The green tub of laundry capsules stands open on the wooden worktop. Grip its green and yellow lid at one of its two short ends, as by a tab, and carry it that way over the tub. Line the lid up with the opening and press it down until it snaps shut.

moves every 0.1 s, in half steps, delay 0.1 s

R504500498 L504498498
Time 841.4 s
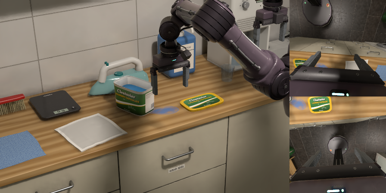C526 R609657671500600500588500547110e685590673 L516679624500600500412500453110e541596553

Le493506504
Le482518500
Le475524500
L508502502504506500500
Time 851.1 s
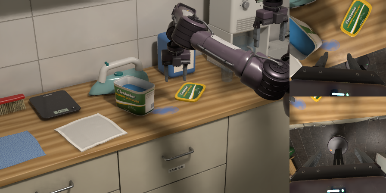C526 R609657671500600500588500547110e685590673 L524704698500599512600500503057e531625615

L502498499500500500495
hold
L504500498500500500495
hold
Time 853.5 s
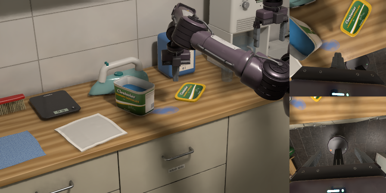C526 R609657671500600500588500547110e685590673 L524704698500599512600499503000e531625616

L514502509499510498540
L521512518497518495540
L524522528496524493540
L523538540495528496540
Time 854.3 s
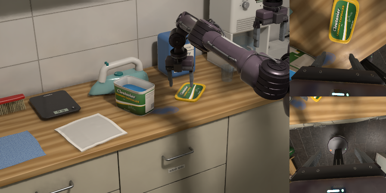C526 R609657671500600500588500547110e685590673 L532719713508599507596494472083e546634634

L524556537505514509500
L517542523504510507500
L511530508
L504516500501502502500
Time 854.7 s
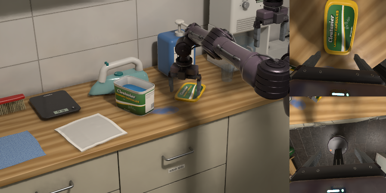C526 R609657671500600500588500547110e685590673 L536731721504600508593500463110e559646643

hold
hold
hold
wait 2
L502498490
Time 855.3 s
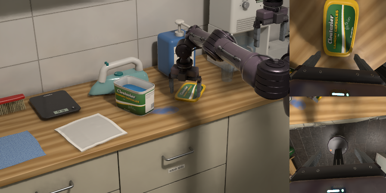C526 R609657671500600500588500547110e685590673 L536732721503600508593500462110e559647643

hold
hold
hold
L502510495
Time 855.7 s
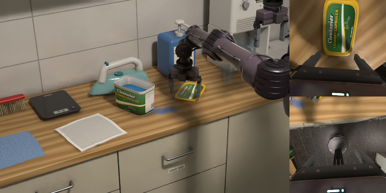C526 R609657671500600500588500547110e685590673 L536732721503600508593500462110e558647643

L502524495500498500500
L503526494
L503518494
L503510494
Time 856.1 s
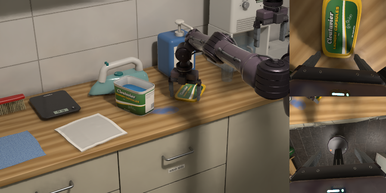C526 R609657671500600500588500547110e685590673 L536736721503600508593500463110e560650643

L503506494
hold
hold
L501498493500500500495
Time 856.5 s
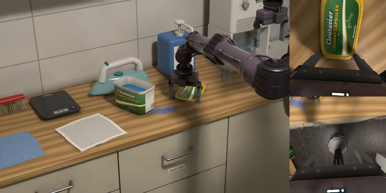C526 R609657671500600500588500547110e685590673 L536738721503600508593500463110e560651643

hold
hold
L503498494502500499495
L503496494502500499495
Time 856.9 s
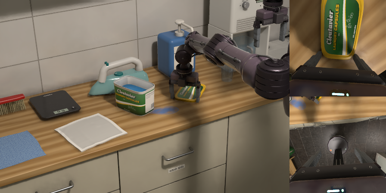C526 R609657671500600500588500547110e685590673 L536738721504600508593500463102e559651643

L501496493501500502495
hold
L503498494500500500495
hold
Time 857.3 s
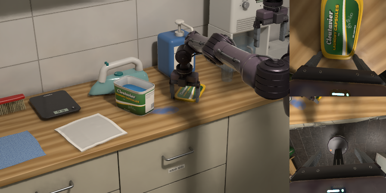C526 R609657671500600500588500547110e685590673 L536738721503600508593500463101e559650643

hold
hold
L501476493500498500500
L499452489500494500500
L496428480500474500500
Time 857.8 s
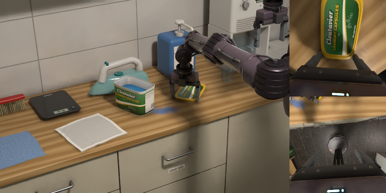C526 R609657671500600500588500547110e685590673 L536734721503600508593500464101e557647642

L493414470500454500500
L483410464500442500500
L470418461499436498500
L458430464499434498500e482466480
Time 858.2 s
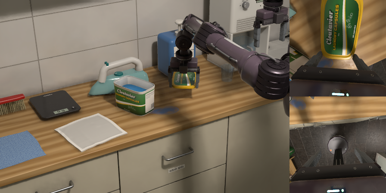C526 R609657671500600500588500547110e685590673 L533718716500600509600501494101e549637636

L449442468500434500500e493468488
L442454472500436500500e504482498
L438466474500438500500e512496510
L442480481500444500500e521506518
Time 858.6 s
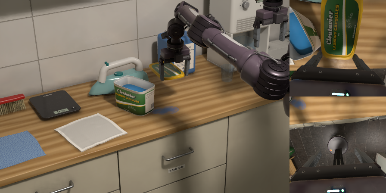C526 R609657671500600500588500547110e685590673 L520704709496600508587499549101e545629632

L452490487500456500500e527516524
L466496491499470503500e526516523
L480500492499480503500
hold
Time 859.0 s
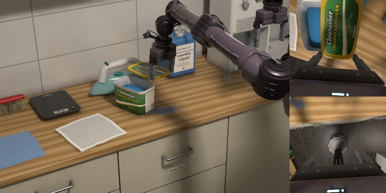C526 R609657671500600500588500547110e685590673 L509703707494600506569500573101e549631635

L501500493
hold
hold
hold
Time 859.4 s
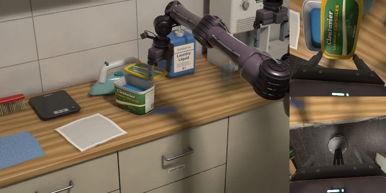C526 R609657671500600500588500547110e685590673 L508703707493600506567500574101e550631636

hold
L506500494
L508500494
L506500494
hold
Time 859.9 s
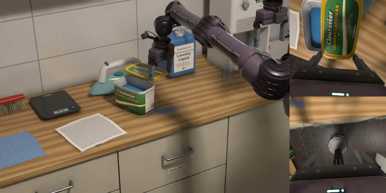C526 R609657671500600500588500547110e685590673 L509703707493600506567500574101e549631635

hold
L490500476
L470502457
L456504442502498499500
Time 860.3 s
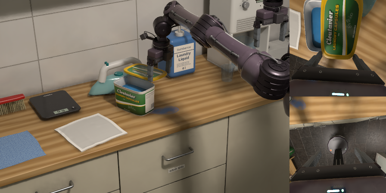C526 R609657672500600500588500547110e685590673 L505703703493600506567501574101e544630631

L452508440
L462514450
L480518470
L495516487500500500500
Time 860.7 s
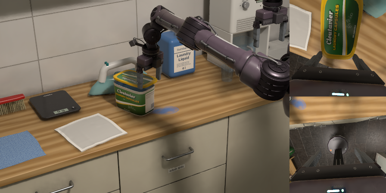C526 R609657671500600500588500547110e685590673 L496706693494600506567500575101e535629622

L504514495
L505512497
L503510496
L502508495
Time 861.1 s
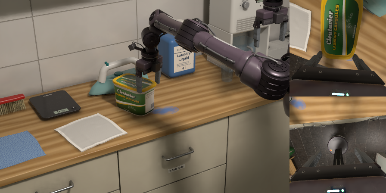C526 R609657671500600500588500547110e685590673 L496710693494600506567499575101e534630621

L503506496
hold
L505500497
hold
hold
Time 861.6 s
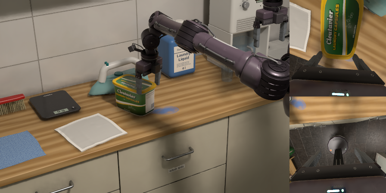C526 R609657671500600500588500547110e685590673 L496710693494600506567499575101e534630621

L503500496500500500510
hold
hold
hold
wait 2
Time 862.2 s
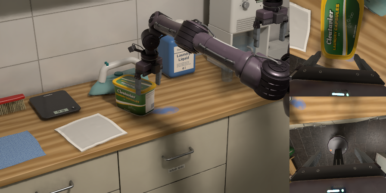C526 R609657671500600500588500547110e685590673 L496711693494600506567499575110e534631621

L505490497
L505474497
L493470508505500504472
L473478526510500510500
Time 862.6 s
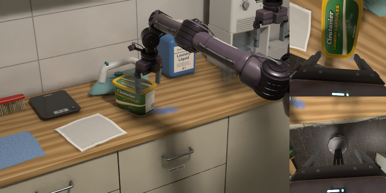C526 R609657671500600500588500547110e685590673 L496708693493600507567499575110e534629621

L455490540513500516500
L443496551516500521500
L448500551518500520500
L462502536513500516500
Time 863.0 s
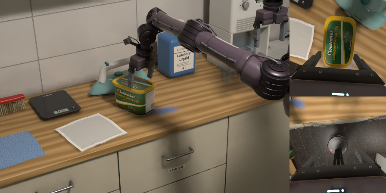C526 R609657671500600500588500547110e685590673 L486706702483597516567500574099e537632626

L478504518507500510500
L494510506505500504500
L501514497
L503516496e509526513
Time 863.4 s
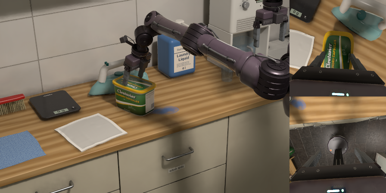C526 R609657671500600500588500547110e685590673 L480708707476595522567500574082e539636628

L503520496
L503528496
L502534499
L502538499
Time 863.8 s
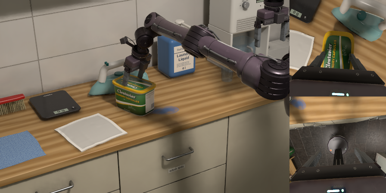C526 R610657671500600500588500547110e685590673 L480708708475594523567500575082e540639630

L499540498
hold
hold
L499544498
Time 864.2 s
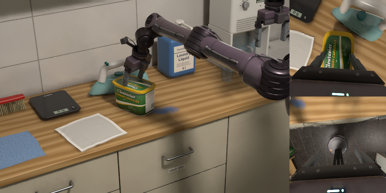C526 R610657671500600500588500547110e684590673 L480708708474594523567500575082e541640631

L499548498
hold
hold
hold
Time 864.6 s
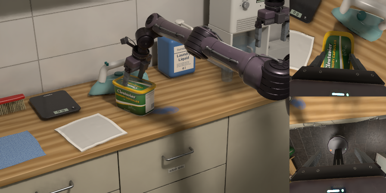C526 R610657671500600500588500547110e684590673 L480708708474594523567500575082e541640631

L501522497
L503494494498500496528
L510460488
L519424476
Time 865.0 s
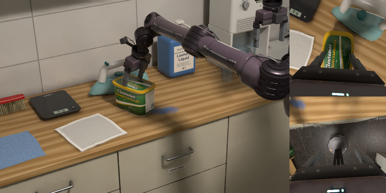C526 R608658672501600499588500547110e684590673 L480706708476595522567500575082e539636628

L533408460
L540416452500500500500
L541440453
R500502504 L537462460
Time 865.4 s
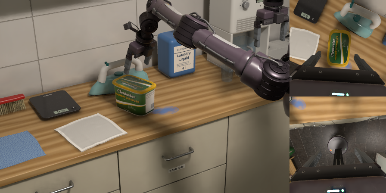C526 R610657670500600500588500547110e685590673 L487688698475594523567499575110e531622614

L529476469
R501502502 L522486477
L514492488
L508496494
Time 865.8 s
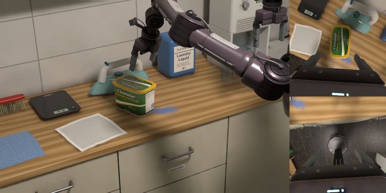C526 R609657671500600500588500547110e685590673 L491685694476594522567500575110e528619607

hold
hold
hold
hold
L503498501
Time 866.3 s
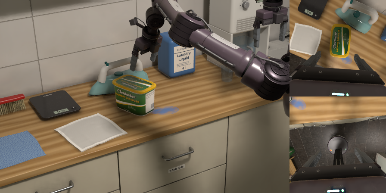C526 R609657671500600500588500547110e685590673 L491684693476595522567500575110e528619607

hold
hold
hold
hold
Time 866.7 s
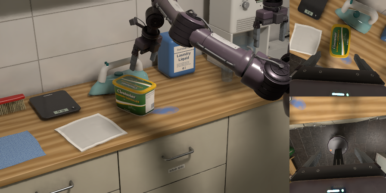C526 R609657671500600500588500547110e685590673 L491684694476595522567500575110e529619607

hold
hold
hold
hold
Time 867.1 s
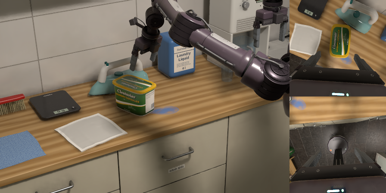C526 R609657671500600500588500547110e685590673 L491684694476595522567500575110e529620607

hold
hold
hold
hold
